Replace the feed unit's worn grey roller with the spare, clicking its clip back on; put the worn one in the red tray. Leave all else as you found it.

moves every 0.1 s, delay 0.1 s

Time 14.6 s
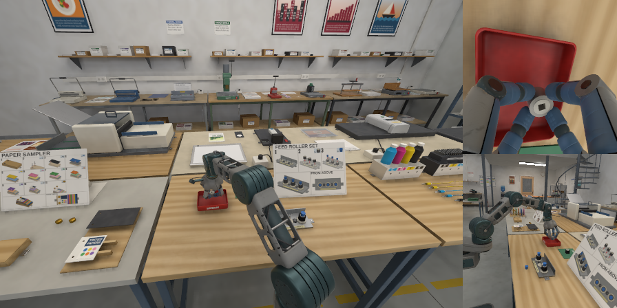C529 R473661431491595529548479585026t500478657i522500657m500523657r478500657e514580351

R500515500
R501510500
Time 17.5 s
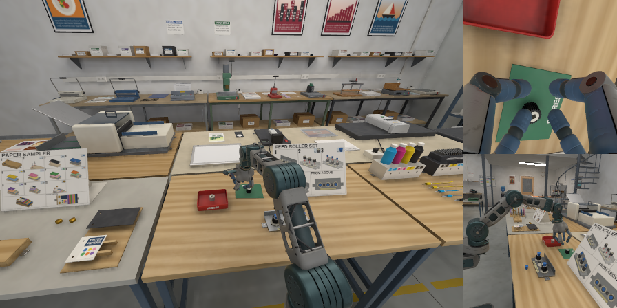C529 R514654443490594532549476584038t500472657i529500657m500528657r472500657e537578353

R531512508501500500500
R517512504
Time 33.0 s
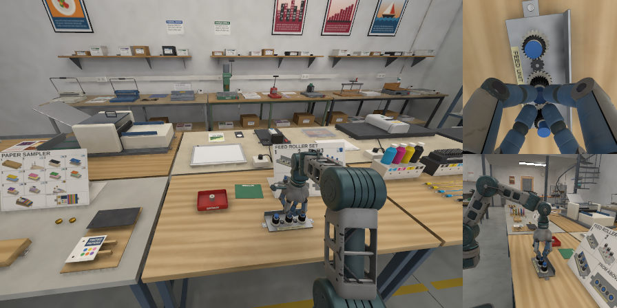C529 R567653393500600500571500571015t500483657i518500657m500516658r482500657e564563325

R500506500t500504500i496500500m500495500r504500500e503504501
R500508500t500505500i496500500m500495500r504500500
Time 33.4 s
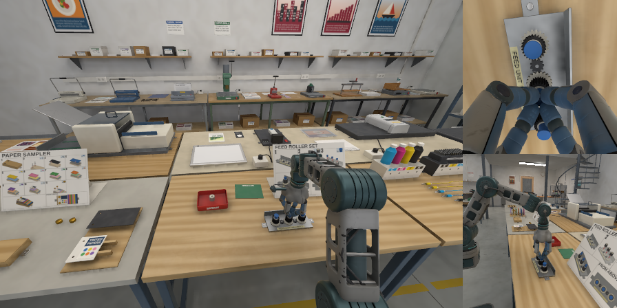C529 R567654393500600501571500571007t500486658i514500657m500512658r486500657e565564326

R499507500499500500500t500506499m500493499
R500502500t500508499
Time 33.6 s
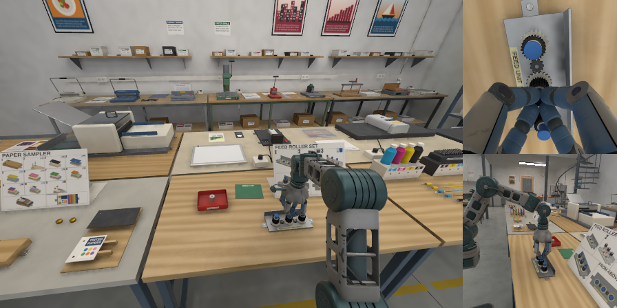C529 R567654393500600501571499571006t500487659i514500658m500512659r485500657e565563326

R500497500t500507496i492500497m500491495r506500497
R500497500t500512492i481500491m500480488r517500491
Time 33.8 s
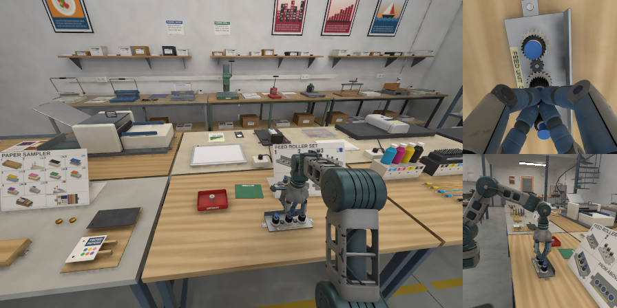C529 R567654393500600500571500571001t500490659i515500657m500510659r484500657e565563325

Rt500517488i473500484m500473481r526500485
Rt500519488i474500483m500471480r525500485
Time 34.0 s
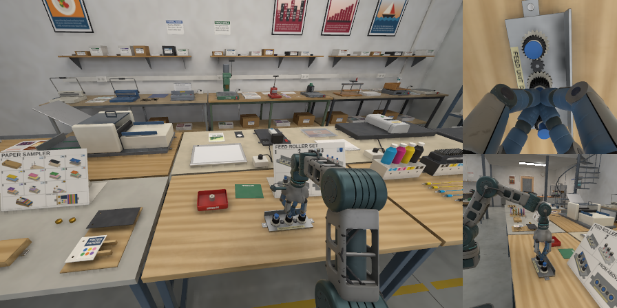C529 R567653393500600500571500571001t500490658i511500656m500509658r488500655e565563325

Ri475500484r522500486
Rt500518489i476500485m500472481
Rt500511493i485500490m500481487r513500492
Rt500497498i501500498m500499495r498500499
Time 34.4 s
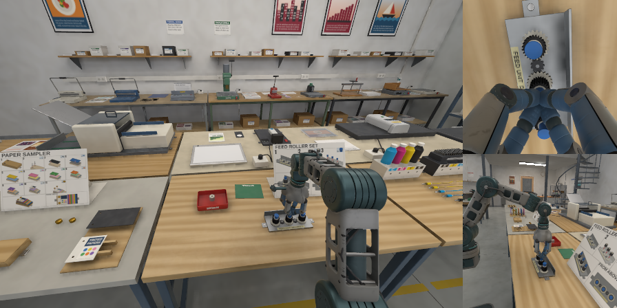C529 R567654393500600500571500571001t500490658i510500656m500509658r490500655e565563325

R500498500t500488500i512500501m500512499r488500502
Rt500487501i513500502m500514500r487500503
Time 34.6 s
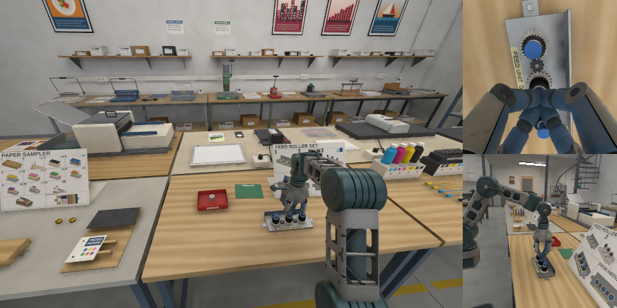C529 R567653393500600500571500571001t500490657i511500656m500510658r489500655e565563325

hold
Rr495500501
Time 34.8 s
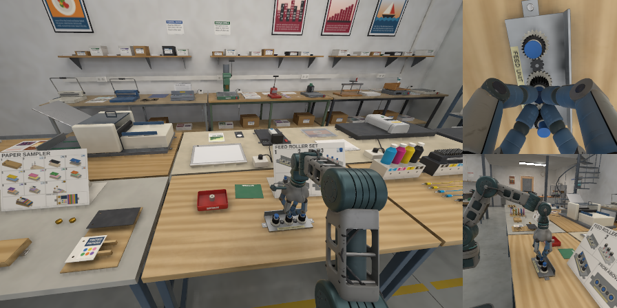C529 R567653393500600500571500571012t500483657i516500656m500515657r484500656e565563325

Ri502500500
hold
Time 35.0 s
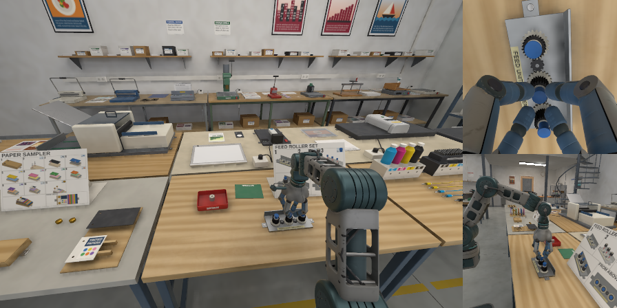C529 R567653393500600500571500571026t500477657i523500658m500522657r478500657e565563325

R500504500
R500508500
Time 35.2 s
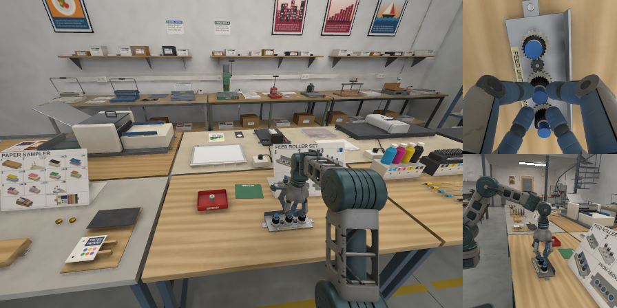C529 R567653393500600500571500571028t500477658i524500658m500523658r477500657e565563325

R500511500
R500511500
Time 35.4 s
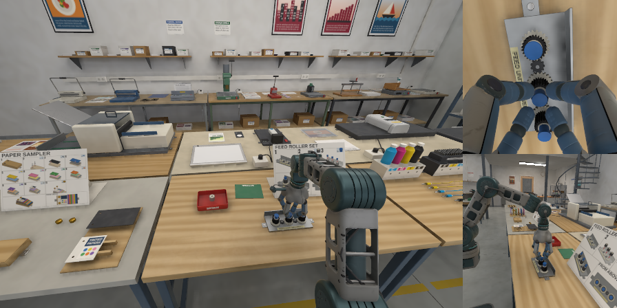C529 R567655393500600500571500571028t500477658i524500657m500524658r477500657e565564326

R500507499
hold
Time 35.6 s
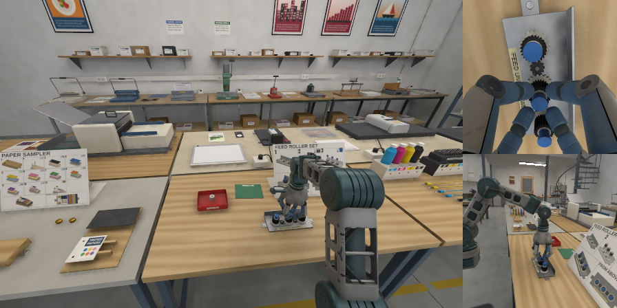C529 R567658393500600500571500571028t500477658i524500657m500524658r477500657e565564326

R500500500
hold
Rt500505500i495500500m500495500r505500500
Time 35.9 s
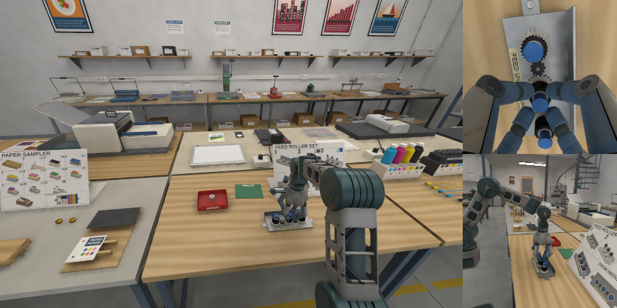C529 R567658393500600500571500571028t500477658i524500657m500524658r477500657e565564326

hold
Rt500505500i495500500m500495500r505500500
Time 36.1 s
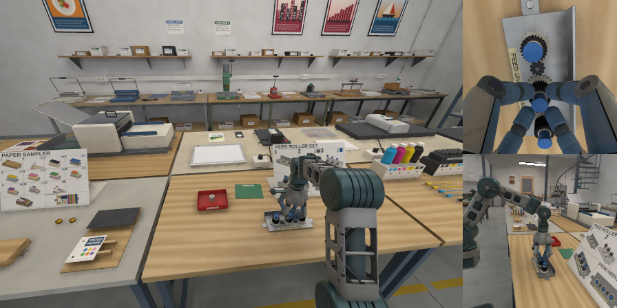C529 R567658393500600500571500571023t500479658i522500658m500522658r479500657e565564326

Rt500505500i495500500m500494500r505500500
Rt500503500i495500500m500495500r505500500
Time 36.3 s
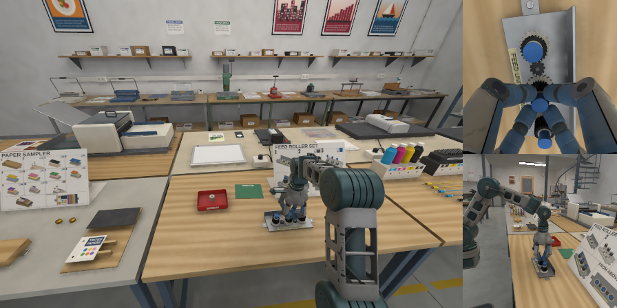C529 R567658393500600500571500571018t500482658i519500658m500519658r481500657e565564326

Rt500500499i499500500m500497500r501500500
Rt500505498i494500497m500494497r506500497
Rt500509496i489500494m500488494r511500494
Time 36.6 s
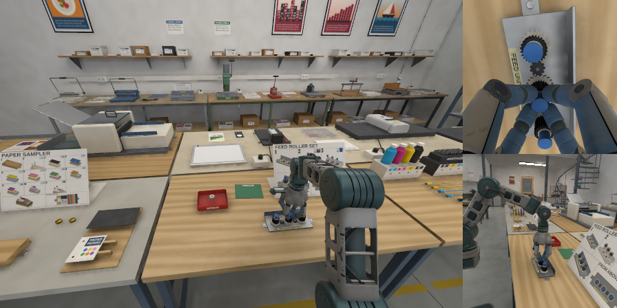C529 R567658393500600500571500571016t500482658i518500658m500517659r483500658e565564326

Rt500512494i484500491m500484491r515500491
Ri485500492
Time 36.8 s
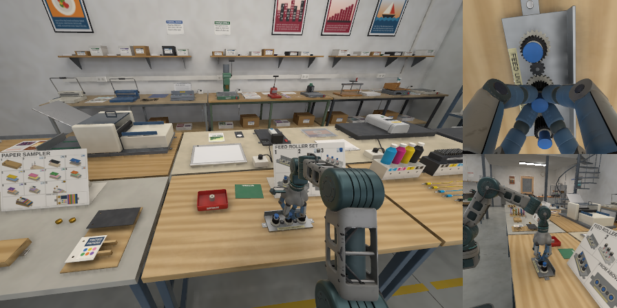C529 R567658393500600500571500571014t500484658i517500658m500516658r483500657e565564326

R499498500
R499497500t500509495m500486492r513500493
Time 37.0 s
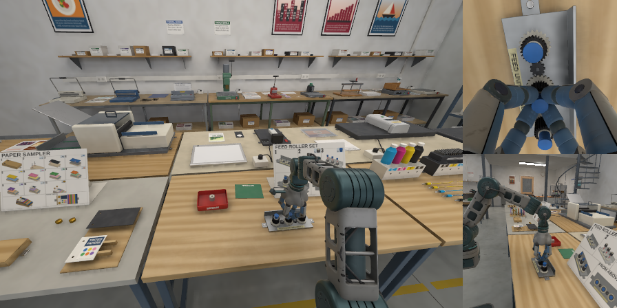C529 R567658393500600500571500571012t500484657i516500657m500516657r484500657e565564326

hold
hold
